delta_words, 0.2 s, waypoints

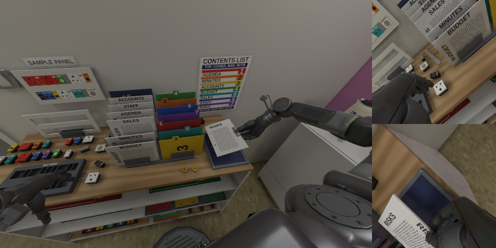R 266 459 449, -94 31 -15, 27 94 21, 0, tips 16 40 124, 21 53 126, 5 52 125, -12 48 122, -27 49 110. L -393 436 135, 0 100 0, 8 0 -100, 96, tips 15 12 123, 21 -106 124, 4 -106 125, -13 -107 122, -28 -104 102. Base. Camera 580, 0 67 74, 100 -1 0

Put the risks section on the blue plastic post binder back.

R down 10 tipaway 0t501536480i497474485m500496498r502493497l500500500 L right 0 B500499500
